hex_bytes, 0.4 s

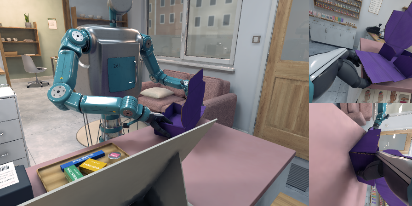R 68 403 790, 61 73 -30, 54 -11 83, 3, tips 16 51 122, 22 68 124, 5 70 125. L 234 398 1124, -41 56 -72, -87 1 50, 57, tips 15 -11 124, 21 -83 125, 4 -83 125. Base. Camera 1223, 1 31 95, 100 -2 0

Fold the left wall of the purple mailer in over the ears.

7F880E7F590E7E96FFFFF8008008008008008008008008009F583D817666635B2F680800800800800800800800800800800800800
